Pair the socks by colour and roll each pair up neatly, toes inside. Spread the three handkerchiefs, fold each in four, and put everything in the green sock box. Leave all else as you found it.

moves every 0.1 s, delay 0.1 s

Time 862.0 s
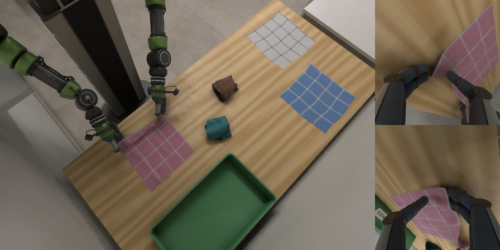C571 R433736311531591472467538586035t500474645i512525646m488525647e349638371 L473736347501590456494456411034t500526645i512475646m488475647e471645459

R494498505504500504500 L496498505507493502500
R494498505504500505500 L495497504506492502500
R494497505504500505500 L495497505506492501500
R494496506504500505500 L494496505507492501500
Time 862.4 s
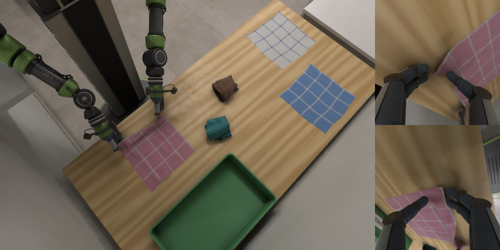C571 R431735313526594477465531588035t500474645i512525646m488525647e348638373 L471736350502594465503465406034t500526645i512475646m488475647e475645459

R494495506504500505500 L494494505507491502500
R494493506504500505500 L494493505507491502500
R495493505504500505500 L494492505507490502500
R495492504505500505500 L495492504507489502500
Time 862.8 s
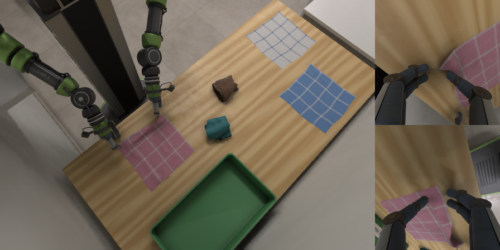C571 R429734315520596482463525590035t500474645i512525646m488525647e347637373 L470734352503596473514473405034t500526645i512475646m488475647e478645459

R497492503505500505500 L496492503507488503500
R498492502505500505500 L497492501507487503500
R499492501504500505500 L498491500507486503500
R499491500505500505500 L498490499507486503500
